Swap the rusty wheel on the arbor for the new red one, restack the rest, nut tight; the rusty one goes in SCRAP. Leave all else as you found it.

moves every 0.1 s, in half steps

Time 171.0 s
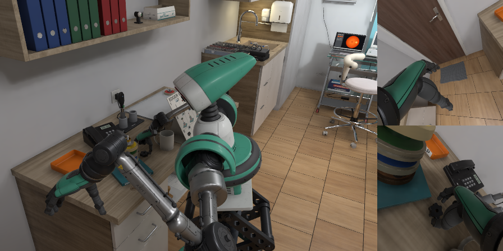C527 R447721599500600500401500515055t515512624i524582626m506582626r490541566l479539559e543643631 L437636395501600500599499485096t515512623i521394624m504394625r487393622l472396602e518645376

R501474499
R500486500
hold
hold
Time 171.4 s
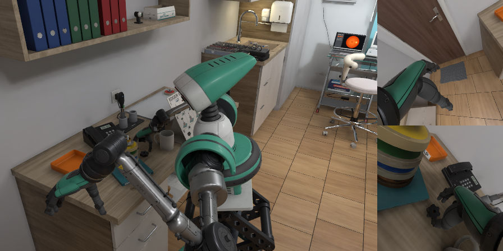C527 R447718599500600500401500515055t515512624i524582626m506582626r490541566l479539560e545643631 L437636395501600500599499485096t515512623i521394624m504394625r487393622l472396602e518645376

hold
R496486493500496500500t500496500i500504500m500504500
R487470482500492500500t500490500i500510500m500510500
R476448471500486500500t500485500i500514500m500514500
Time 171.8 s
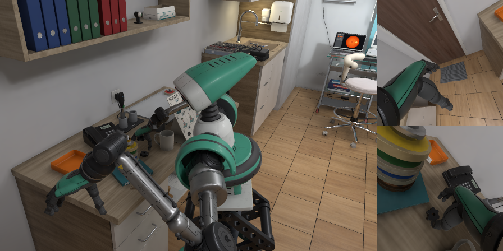C527 R445713597500600500401500511069t514505625i524589626m506589626r490541566l479539560e544643631 L437636395501600500599499485096t515512623i521394624m504394625r487393622l472396602e518645376

R469432460500482500500t501484500i500516500m500516500
R467422455500480500500t501485498i499511499m500515499
R464418452500478500500i499507499
R463418450499478499500t500496499i500504499e448480502
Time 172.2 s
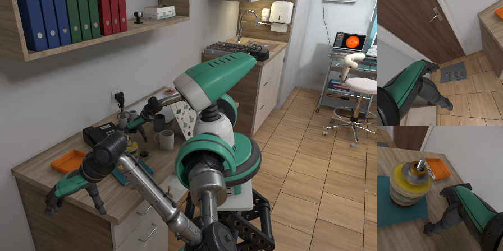C527 R437696587500600500400500495096t515488623i523604625m506606625r490541566l479539560e536641632 L437636395501600500599499485096t515512623i521394624m504394625r487393622l472396602e518645376

R465420450499478499500m500501500e446474500
R474434442499482501500e449472498
R486454431500486500500
R500474424500490500500
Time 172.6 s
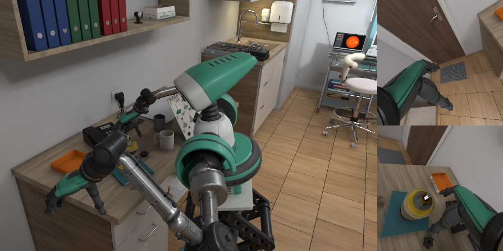C527 R432683573500600500402500483096t515488623i524606624m506606625r490541566l479539560e525636631 L437636395501600500599499485096t515512623i521394624m504394625r487393622l472396602e519645376

R510492425500494500500
R512510443500496500500
R509522465
R503530486
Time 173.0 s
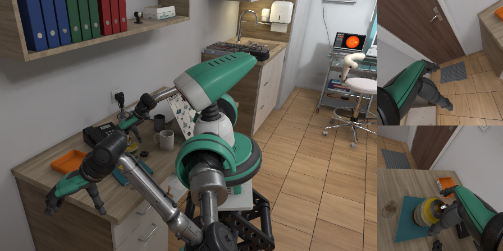C527 R434686562500600501402500480096t515488623i524606624m506606625r490541566l479539560e517634629 L437636395501600500599499485096t515512623i521394624m504394625r487393622l472396602e519645376

R500530497
R500520500
hold
R500500500
hold
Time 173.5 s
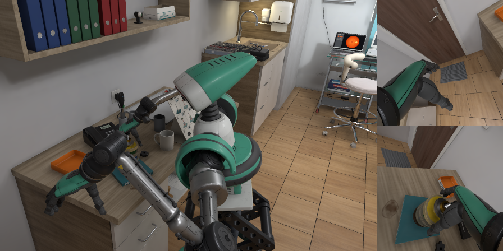C527 R434690562500600500402500480096t515488623i524606624m506606625r490541566l479539560e517636629 L437636395501600500599499485096t515512623i521394624m504394625r487393622l472396602e519645376

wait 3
Rt500505501i500495501m500494500
Rt500511501i500489501m500488500
Rt500508501i500489500m500488500
Rt500506500i500496500m500495500
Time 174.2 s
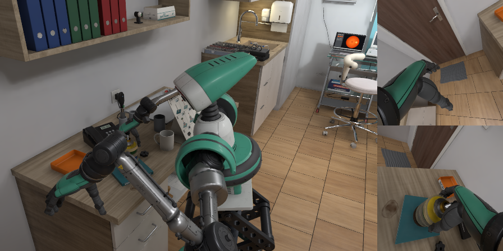C527 R434690562500600500402500480085t515495624i524596625m506596625r490541566l479539560e517636629 L437636395501600500599499485096t515512623i521394624m504394625r487393622l472396602e519645376

Rt500507501m500498500
Rt500519502i499493501m500493500r500500498l500501498
Rt501529501i499487502m500487500r500500497l501500497
Rt501529500i499486501m500486499l501501497
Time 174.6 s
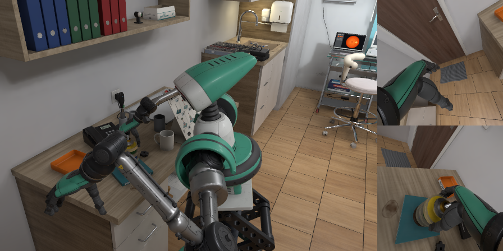C527 R434690562500600500402500480082t515498625i524595626m506596625r490541564l479539558e517636629 L437636395501600500599499485096t515512623i521394624m504394625r487393622l472396602e519645376

Ri499486501m500485499r500500497l501501497
Rt500529500i499485501r500500497
Ri499486501l500500498
Rt500528500r499500497l500500498
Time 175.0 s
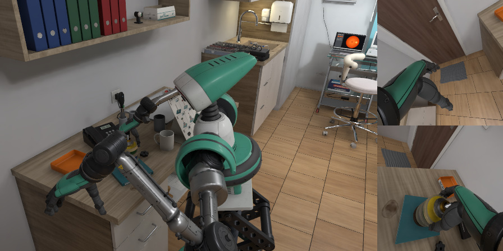C527 R434690562500600500402500480082t515498625i524595626m506595625r491541561l479540555e517636629 L437636395501600500599499485096t515512623i521394624m504394625r487393622l472396602e519645376

R500492500
R500480500r500501497l500501498
R500458500
R500436500
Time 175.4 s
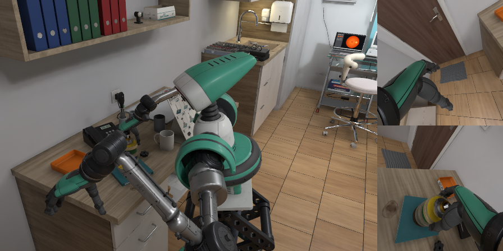C527 R434686562500600500402500480082t515498625i524595626m506595625r490541557l479541552e517635629 L436636396501600500599499485096t515512623i521394624m504394625r487393622l472396602e519645376

R501420499r499501499l500501499
R501416499
R501428499e499476496 Le499500499
R500446500500498500500e500478497
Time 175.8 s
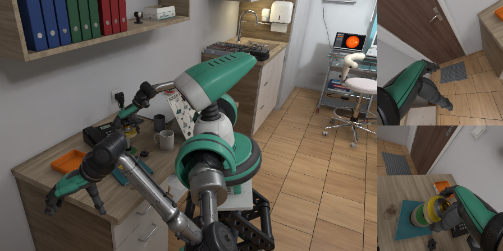C527 R434670562500600500402500480082t515498625i524595626m506595625r490542557l478542552e517630629 L436636395501600500599499485096t515512623i521394624m504394625r487393622l472396602e519645376

R500466500t501528500r500501499l500500499
hold
hold
hold
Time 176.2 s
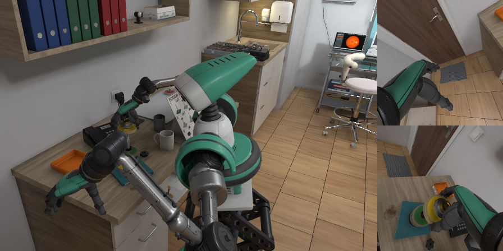C527 R434666562500600500402500480082t515498625i524595626m506595625r490543556l478542551e517629629 L436636395501600500599499485096t515512623i521394624m504394625r487393622l472396602e519645376

R501496516500502500500
R503496536
R505502558500504500500
R504510575500506500500
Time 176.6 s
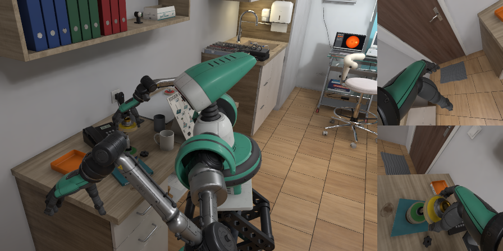C527 R434666569500600500402500482082t515498625i524595626m506595625r490543556l478542551e522631630 L436636395501600500599499485096t515512623i521394624m504394625r487393622l472396602e519645376

R504524581500508500500
R504538578500510500500
R503554571500512500500
R501566567501514501500
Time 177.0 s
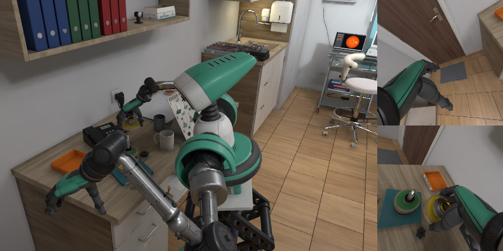C527 R435675586500600500401500489082t515498625i524595626m506595625r490543556l478542551e533637632 L437636396501600500599499485096t515512623i521394624m504394625r487393622l472396602e519645376

R503574565501516501500
R503576562500516500500
R503576562500516500500t502528500i498486501
R503576562500516500500
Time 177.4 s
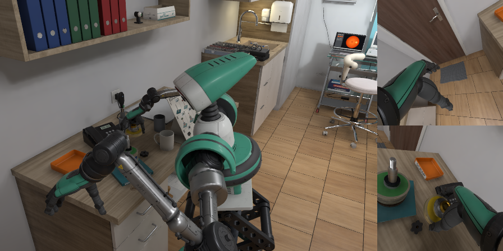C527 R436693600500600500400500500082t515498625i524595626m506595625r490543556l478542551e539641631 L437636396501600500599499485096t515512623i521394624m504394625r487393622l472396602e519645376

R503576562501514501500
R503576560501514501500
R503576557500514500500
R502574550500514500500
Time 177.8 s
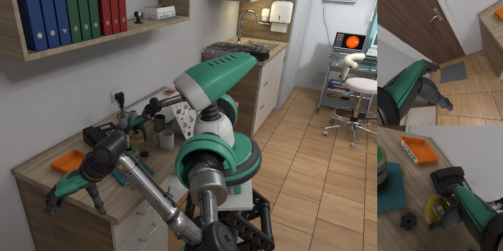C527 R436710614500600500401501511082t516498625i523595626m506595625r490543556l478542551e541642631 L437636396501600500599499485096t515512623i521394624m504394625r487393622l472396602e519645376

R500570530
R500560511
R499544501
R499528499
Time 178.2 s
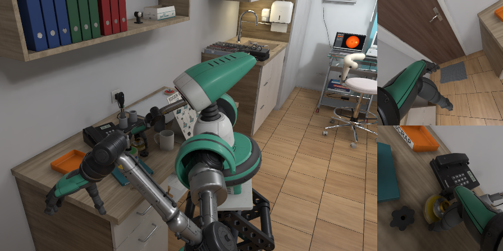C527 R436724618501600500401501514082t516498625i523595626m506595625r490543556l478542551e537643632 L436636396501600500599499485096t515512623i521394624m504394625r487393622l472396602e519645376

R500512497
hold
hold
Rt500527500m501486500
R501504499t500521501i499490501m501490500
